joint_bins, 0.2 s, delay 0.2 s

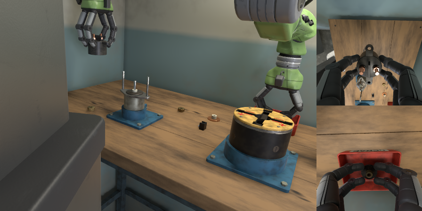R joints 33 25 18 44 147 105 53, 515 -479 28, 0 0 -100, 49 87 0, 19, tips 19 -18 131, 18 18 131, -18 17 132, -18 -17 132. L joints -13 27 21 66 65 -154 -132, 587 79 191, 0 1 -100, 87 -50 0, 43, tips 18 29 146, 18 -30 146, -18 -29 146, -18 29 146. Torso joints 776. Camera -175 -173 274, 94 6 -34, 9 -99 7

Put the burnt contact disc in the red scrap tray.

128 130 126 126 129 125 130 9 128 128 128 128 128 128 128 128 128 128 128 128 128 128 128 128 128 128 128 56 128 128 128 128 127 128 128 127 127 128 129 127 128
